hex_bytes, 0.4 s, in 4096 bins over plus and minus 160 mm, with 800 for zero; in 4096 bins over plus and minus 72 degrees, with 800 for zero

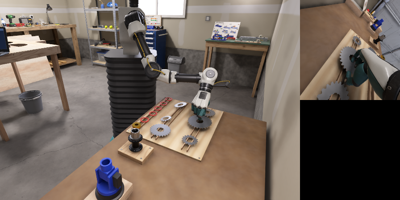R 265 488 773, 0 100 0, -51 1 -86, 20, tips 17 22 106, 17 72 108, 6 44 66, -10 42 59, -22 41 54. Base. Camera 1300, 0 44 90, 100 0 0

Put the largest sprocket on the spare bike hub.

80180679B800800800F1480080D80280D7F07FF80080D7EF7FA8057F07FB7FF7F2800800800
